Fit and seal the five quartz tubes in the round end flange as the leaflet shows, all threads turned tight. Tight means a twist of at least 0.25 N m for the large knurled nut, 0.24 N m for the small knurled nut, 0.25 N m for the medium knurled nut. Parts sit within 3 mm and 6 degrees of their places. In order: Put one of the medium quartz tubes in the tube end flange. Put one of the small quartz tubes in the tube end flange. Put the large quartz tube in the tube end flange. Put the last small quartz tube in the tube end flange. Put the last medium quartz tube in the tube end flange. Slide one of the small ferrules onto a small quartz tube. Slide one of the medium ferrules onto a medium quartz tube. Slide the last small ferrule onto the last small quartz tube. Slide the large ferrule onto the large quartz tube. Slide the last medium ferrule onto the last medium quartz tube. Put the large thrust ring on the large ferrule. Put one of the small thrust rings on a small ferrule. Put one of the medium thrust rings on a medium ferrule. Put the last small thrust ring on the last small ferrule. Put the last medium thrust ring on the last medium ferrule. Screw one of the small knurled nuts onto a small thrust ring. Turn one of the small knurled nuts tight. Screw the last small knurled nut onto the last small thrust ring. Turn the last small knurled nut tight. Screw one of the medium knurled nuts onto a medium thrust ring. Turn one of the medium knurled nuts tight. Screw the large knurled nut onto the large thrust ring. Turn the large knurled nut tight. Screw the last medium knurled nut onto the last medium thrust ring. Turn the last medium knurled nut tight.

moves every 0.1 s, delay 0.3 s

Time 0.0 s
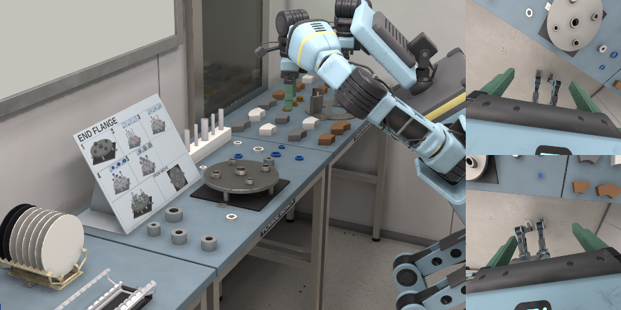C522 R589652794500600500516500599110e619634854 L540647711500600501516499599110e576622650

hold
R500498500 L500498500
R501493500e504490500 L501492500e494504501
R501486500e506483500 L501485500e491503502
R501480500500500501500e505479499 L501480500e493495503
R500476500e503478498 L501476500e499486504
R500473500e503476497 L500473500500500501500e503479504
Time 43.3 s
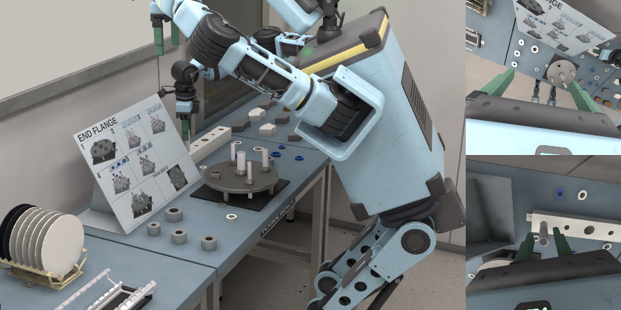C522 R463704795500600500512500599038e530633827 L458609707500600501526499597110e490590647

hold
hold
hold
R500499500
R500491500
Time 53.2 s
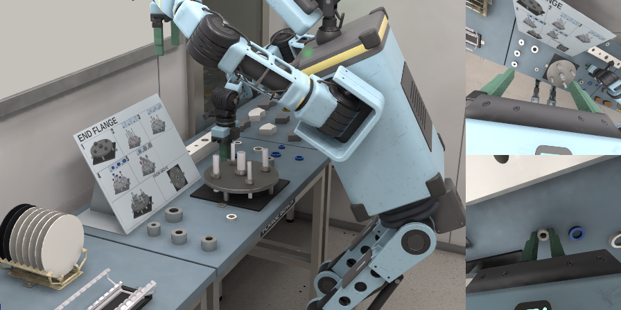C522 R495725797500600500550500587022e548638843 L458609707500600501526499597110e490590647

R525471460e490485493
R524473458e485485489
R521473458500500499500e481486485
R518473456e476486479
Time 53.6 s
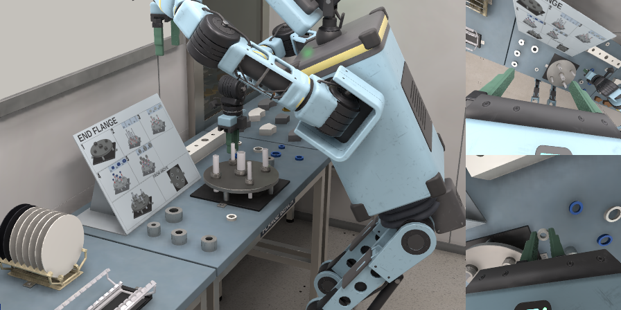C522 R501712787499600500550500587022e548633843 L458609707500600501526499597110e490590647

R514474455e473485474
R511476452e470486469
R508479451e469488463
R504484448e468488456
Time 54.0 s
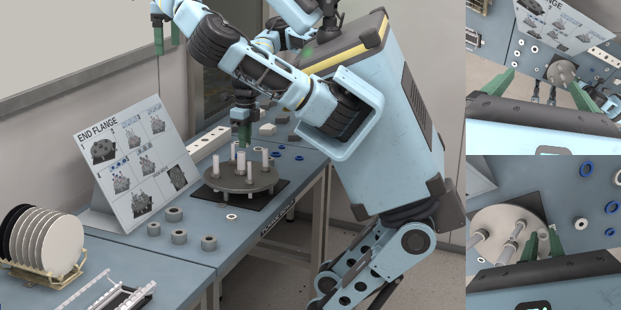C522 R510700768500600500550500587022e540626836 L458609707500600501526499597110e490590647

R499490447500500500500
R496498447
R495506451
R496510463
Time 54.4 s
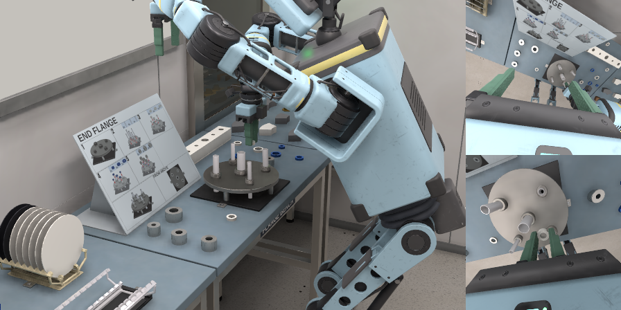C522 R513691746500600500550500587022e526620820 L458609707500600501526499597110e490590647

R497511478
R498507491
R499503498
hold
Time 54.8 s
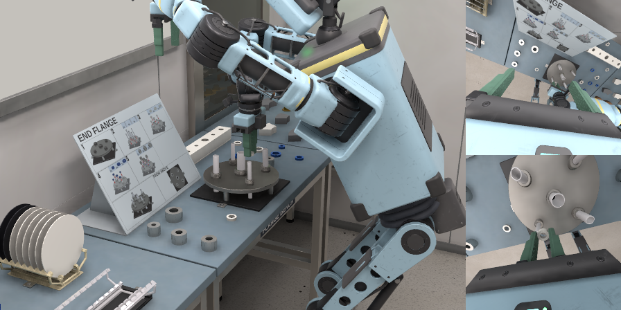C522 R512692726500600501550500587022e516622801 L458609707500600501526499597110e490590647

R500500500
hold
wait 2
R500501500
R500503500
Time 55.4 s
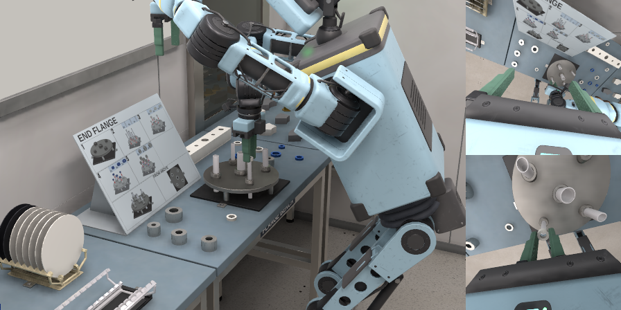C522 R511694723500600500550500587022e515623798 L458609707500600501526499597110e490590647

R500505500
R500507500
R501511500
R501515500
R501519500
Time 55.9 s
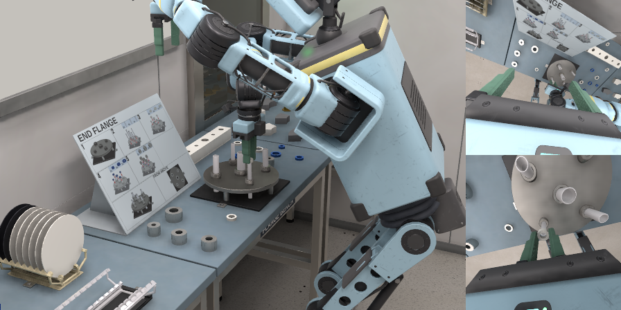C522 R511695723500600500550500587022e515624798 L458609707500600501526499597110e490590647

R501523500e498510496
R500522500
R500518500
R500510500
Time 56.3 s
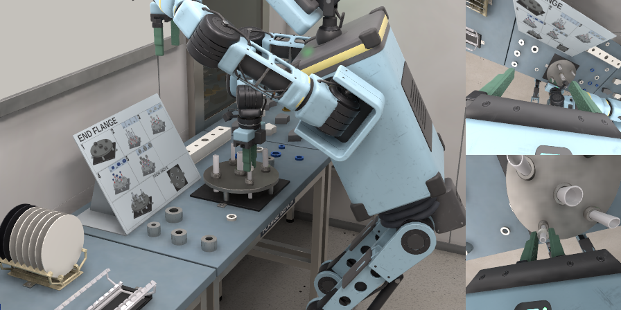C522 R511703723500600500550500587022e514627798 L458609707500600501526499597110e490590647

R500504500
hold
hold
hold
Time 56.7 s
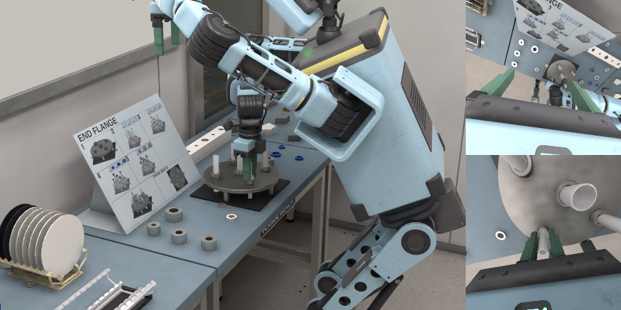C522 R511709723500600500550500587022e513631797 L458609707500600501526499597110e490590647

R500502500500500500513
R500500500 L500501500499500500460
R499490500 L503505499499500500460e501498497
R499479500500499500500 L506512497500500500460e502498488
R500470500 L511525495500500500460e501503479
R499465501500499500500 L516537494500500500468e497511474
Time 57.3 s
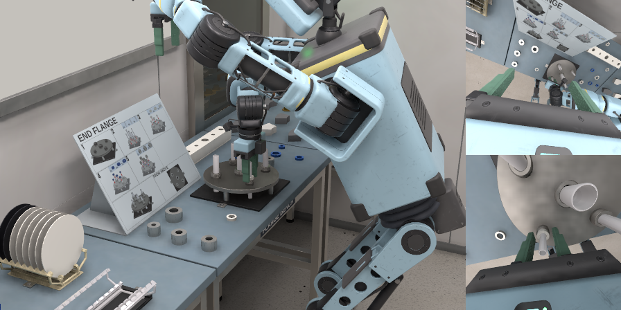C522 R512709723500600500550500587035e513631796 L458609707500600500526500597108e490590647

R495470509 L519546493e495517472
R489478519500499500506 L520550493e495520473
R482485532 L520552493e495521477
R476489543500499500500 L519551493e496520480
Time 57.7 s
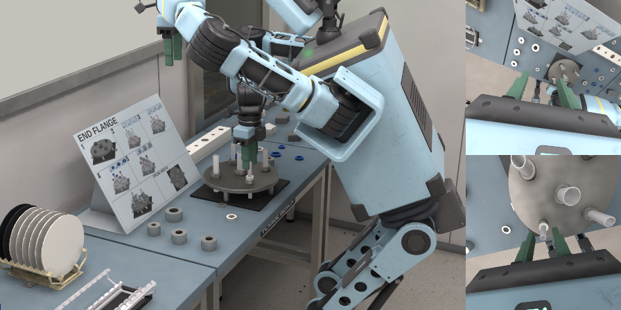C522 R511697724500600500549500587035e514624798 L463619705500600500526500597050e489592639

R472494548 L520551493e496521482
R472498549 L520551493e496522485
R472502549500499500500 L520552492e497521486
R472506549 L520552492e497521488
